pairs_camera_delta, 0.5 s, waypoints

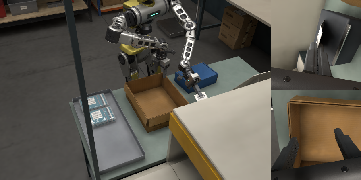R 155 -107 1678, 0 75 66, 65 50 -58, 68. L 382 28 1579, 39 86 -32, -18 41 89, 0. Base. Camera 1200, 0 -75 -66

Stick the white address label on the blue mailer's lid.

R: position x=+1 y=+0 z=+0 | L: position x=-10 y=-100 z=-8 rotation rx=+0.4 ry=-0.5 rz=+0.3 | base forward=+0 left=+0 turn_left=+0.0
